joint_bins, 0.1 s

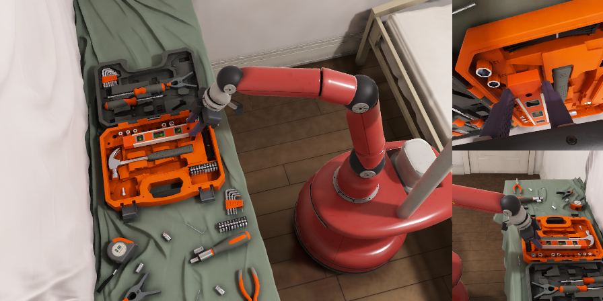R joints 20 10 2 80 10 58 -19, 611 -145 65, 55 -2 -84, 3 100 0, 37. Torso joints 195. Camera 660 609 1230, -9 -48 -87, -97 24 -3

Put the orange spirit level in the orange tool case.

128 128 128 128 128 128 128 0 128
